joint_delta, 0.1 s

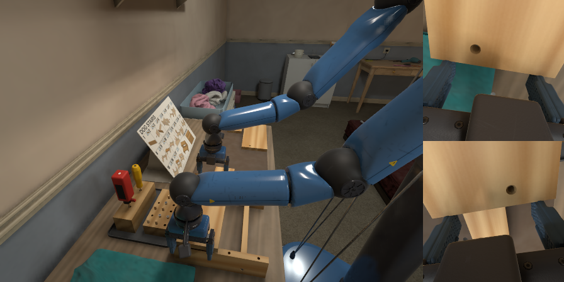R joints -18 33 48 -1 -81 -72, 586 -50 119, 0 -1 -100, 100 1 0, 94. L joints 7 26 58 -1 -85 -96, 584 278 119, 0 2 -100, -100 -1 0, 94. Torso joints 833. Base. Camera 461 609 681, 17 -84 -52, -98 -19 0

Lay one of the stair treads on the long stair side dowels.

R498508469508530499499 L497503476509521502500 B500500500
